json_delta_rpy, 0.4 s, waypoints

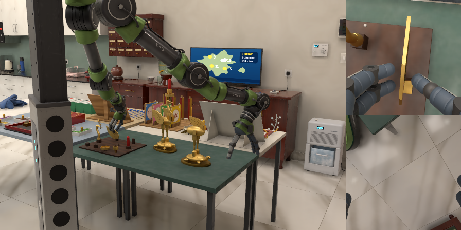R 630 -258 904, 0 0 -100, 100 0 0, 126, tips 0 -75 146, 12 74 147, -12 74 147. L 389 747 803, -25 30 -92, 85 51 -7, 19, tips 0 19 145, 12 -19 146, -12 -17 147. Base. Camera -312 -1371 1377, 46 86 -21, 88 -47 1

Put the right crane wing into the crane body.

{"right": {"position": {"x": 0.1, "y": -0.1, "z": -0.2}, "rotation": {"roll": 0.1, "pitch": -0.1, "yaw": 0.0}}, "left": {"position": {"x": 0.4, "y": -0.1, "z": -3.3}, "rotation": {"roll": 0.1, "pitch": -0.1, "yaw": 0.0}, "grip": 0.03, "thumb": {"thumb_x": 0.0, "thumb_y": -8.3, "thumb_z": 0.7}, "index": {"index_x": 0.0, "index_y": 8.2, "index_z": 0.8}, "middle": {"middle_x": 0.0, "middle_y": 7.8, "middle_z": 0.0}}}
